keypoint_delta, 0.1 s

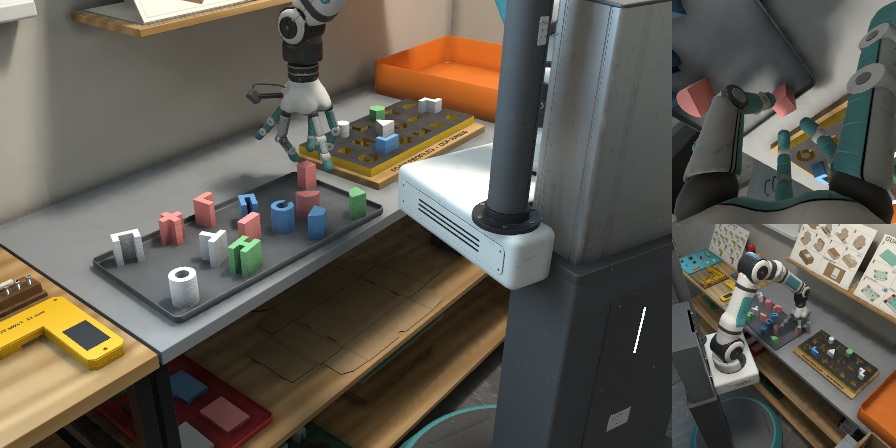R -68 547 1302, 0 100 -1, 75 0 66, 44, tips 0 -30 146, 110 -35 132, 17 24 146, -18 24 147, -109 -36 133. Base. Camera 1410, -1 48 88, 100 2 0

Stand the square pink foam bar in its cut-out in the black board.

R500500500503500503496500497t500500500i504498496m500499500r500500500l496499496 B500500500
